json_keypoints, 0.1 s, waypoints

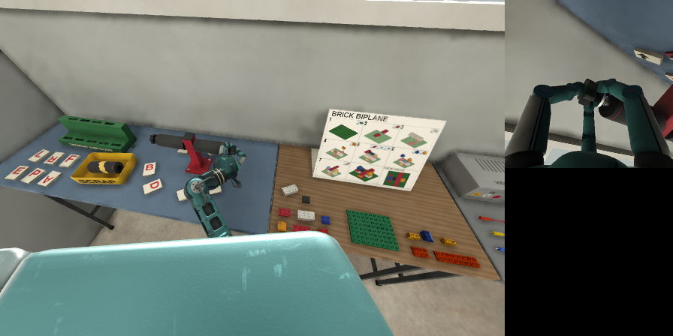R -12 570 146, 18 96 -21, -98 18 0, 18, tips 0 -16 149, 16 9 150, -15 9 150. Base. Head 86 52. Camera 35 75 653, 4 61 -79, 100 -7 0
{"arm": {"points": [-33.2, 455.1, 171.1, 7.0, 566.9, 145.8, -30.6, 573.9, 145.7], "thumb": [0.0, -16.2, 149.3], "index": [15.8, 9.1, 150.1], "middle": [-15.4, 8.9, 150.1]}, "base": [0.0, 0.0, 0.000], "head": [1.501, 0.907]}

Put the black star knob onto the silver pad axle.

{"arm": {"points": [-41.8, 457.1, 170.7, -8.6, 570.3, 146.1, -31.4, 574.6, 145.9], "thumb": [0.0, 11.8, 131.3], "index": [-10.2, -14.9, 127.1], "middle": [10.6, -14.6, 127.1]}, "base": [-0.1, 0.0, 0.000], "head": [1.487, 0.907]}
